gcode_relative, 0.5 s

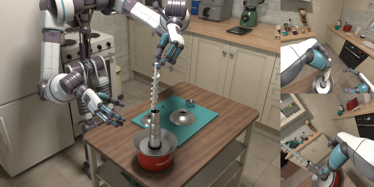R 760 -326 298, 55 69 -46, 78 -62 0, 100, tips 21 -3 153, 30 118 155, 6 118 155. L 837 -184 497, -13 -60 -79, -98 20 1, 0, tips 29 -49 153, 32 -77 157, 9 -54 93. Base. Camera 1543 -893 929, -66 57 -49, 66 75 -1

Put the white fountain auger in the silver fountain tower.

T1 G91 G1 X0.0 Y0.0 Z0.0 A0.0 B0.0 C0.0 S99.7
T2 G91 G1 X-7.2 Y0.1 Z-1.3 A0.0 B-2.3 C18.2 S0.0
